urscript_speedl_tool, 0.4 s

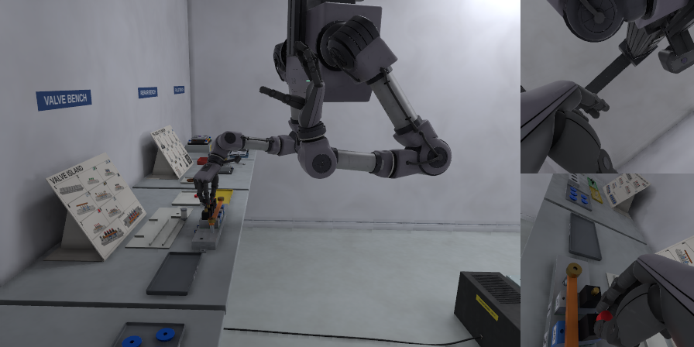R -186 427 1309, 1 100 -7, -52 -5 -85, 9, tips 14 34 124, 21 57 126, 5 59 125, -12 43 55, -28 41 51. L 47 -28 845, -78 -62 -4, -62 78 -4, 96, tips 15 12 123, 26 -105 124, 5 -106 125, -16 -106 122, -40 -102 103. Base. Camera 545, 0 24 97, 100 -1 0

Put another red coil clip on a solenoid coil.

speedl(in_tool([0.003, -0.003, -0.001, -0.03, 0.09, 0.00]), a=5) # right
rq_move(255) # right
set_thumb([0.000, 0.000, 0.000]) # right
set_index([0.000, 0.000, 0.000]) # right
set_middle([0.000, 0.000, 0.000]) # right
set_ring([0.000, 0.000, 0.000]) # right
set_little([0.000, 0.000, 0.000]) # right
speedl(in_tool([0.000, 0.000, 0.000, 0.00, 0.00, 0.00]), a=5) # left
rq_move(0) # left
set_thumb([0.000, 0.000, 0.000]) # left
set_index([0.000, 0.000, 0.000]) # left
set_middle([0.000, 0.000, 0.000]) # left
set_ring([0.000, 0.000, 0.000]) # left
set_little([0.000, 0.000, 0.000]) # left
set_base([0.000, 0.000, 0.000])
